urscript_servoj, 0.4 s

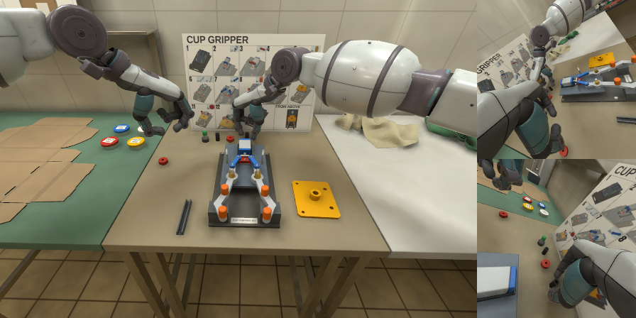R joints 128 30 -91 79 97 -53 -8, 901 -12 28, 0 0 -100, 58 82 0, 13, tips 21 35 153, 23 82 155, 9 55 92. L joints -28 124 69 106 110 -51 -11, 743 187 115, 0 0 -100, -57 82 0, 8, tips 24 -38 133, 26 -78 136, 8 -54 93. Torso joints 278. Base. Camera 265 2 392, 80 2 -60, 2 -100 0
servoj([2.2383, 0.5312, -1.5956, 1.3704, 1.6887, -0.9278, -0.1448]) # right
rq_move(227) # right
set_thumb([0.021, 0.035, 0.153]) # right
set_index([0.023, 0.082, 0.155]) # right
set_middle([0.009, 0.055, 0.092]) # right
servoj([-0.4925, 2.1556, 1.2119, 1.8556, 1.9174, -0.8886, -0.1864]) # left
rq_move(239) # left
set_thumb([0.024, -0.038, 0.133]) # left
set_index([0.026, -0.078, 0.136]) # left
set_middle([0.008, -0.054, 0.093]) # left
set_torso([0.278])
set_base([0.000, 0.000, 0.0000])

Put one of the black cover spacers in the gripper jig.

servoj([2.2350, 0.5303, -1.5957, 1.3702, 1.6862, -0.9254, -0.1443]) # right
rq_move(242) # right
set_thumb([0.021, 0.040, 0.153]) # right
set_index([0.023, 0.077, 0.155]) # right
set_thumb([0.024, -0.038, 0.134]) # left
set_index([0.026, -0.078, 0.135]) # left
